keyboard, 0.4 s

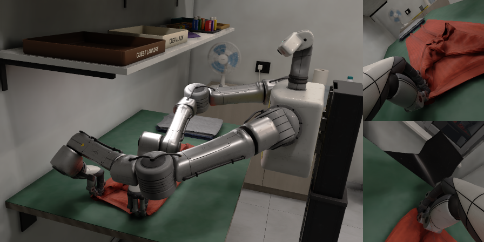R -87 703 1047, 3 99 10, -31 11 -95, 0, tips 18 49 131, 25 61 135, 7 59 135, -11 55 131. L -266 703 1134, 5 99 13, -37 13 -92, 0, tips 19 -51 130, 24 -59 134, 6 -62 135, -11 -57 132. Base. Camera 720, 2 33 94, 100 -6 0

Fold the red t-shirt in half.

R> d1 r7 w3 k1 e1 j1 thumb 0 0 -1 index 0 -1 -1 L> d1 r7 w2 i1 middle 0 1 0 ring 0 1 0
